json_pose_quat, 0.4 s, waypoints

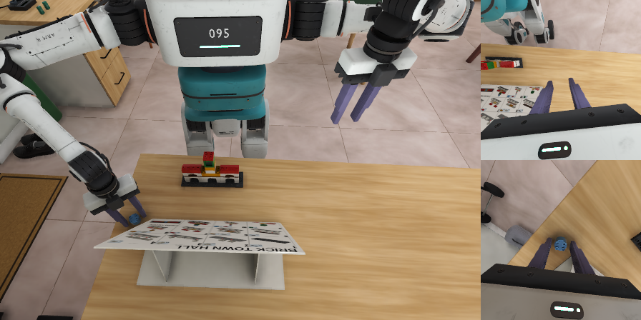R 426 -307 21, 13 8 -99, -49 87 0, 48. L 320 300 339, 0 0 -100, -10 99 0, 41. Base. Camera 706 16 741, -56 4 -83, 6 100 1
{"right": {"position": [0.426, -0.307, 0.021], "rotation": [0.074, -0.250, 0.965, 0.020], "gripper": 0.048}, "left": {"position": [0.320, 0.300, 0.339], "rotation": [0.001, 0.051, -0.999, -0.001], "gripper": 0.041}, "base": [0.000, 0.000, 0.000]}

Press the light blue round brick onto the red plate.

{"right": {"position": [0.427, -0.307, 0.020], "rotation": [0.075, -0.250, 0.965, 0.020], "gripper": 0.008}, "left": {"rotation": [0.001, 0.052, -0.999, -0.001]}}
